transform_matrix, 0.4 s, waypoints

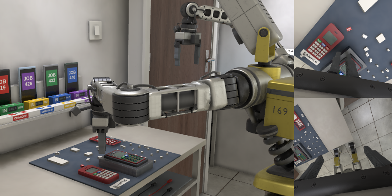R 401 -44 332, 0 0 -100, 0 -100 0, 110. L 370 407 73, 0 -1 -100, 74 -67 0, 15. Base. Camera -486 1020 466, 71 -67 -20, -68 -73 2
right matrix: 1.000 0.001 0.001 0.401 0.001 -1.000 -0.001 -0.044 0.001 0.001 -1.000 0.332; gripper: 0.110
left matrix: 0.674 0.739 -0.002 0.370 0.739 -0.674 -0.006 0.407 -0.006 0.003 -1.000 0.073; gripper: 0.015
base: 0.000 0.000 0.000

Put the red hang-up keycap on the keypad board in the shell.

right matrix: 1.000 0.000 0.000 0.401 0.000 -1.000 -0.001 -0.044 0.000 0.001 -1.000 0.332
left matrix: 0.971 0.241 -0.003 0.399 0.241 -0.971 0.001 0.436 -0.002 -0.002 -1.000 0.063
